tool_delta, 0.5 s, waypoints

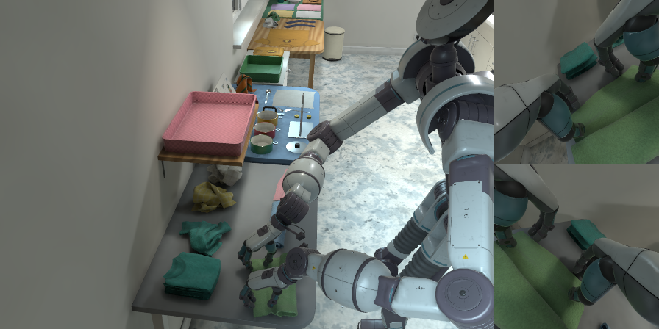R 26 1122 1045, -4 100 0, -98 -4 -21, 37, tips 21 30 154, 30 87 155, 5 87 155. L 34 1123 883, -4 100 -1, 99 4 -14, 37, tips 21 -29 153, 30 -86 154, 6 -87 154. Base. Camera 1892, -1 56 83, 100 1 0

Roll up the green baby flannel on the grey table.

R500500508500500500501t500500500i500500500m500500500 L500500509500500500501t501500500i500499500m500500500 B500500500
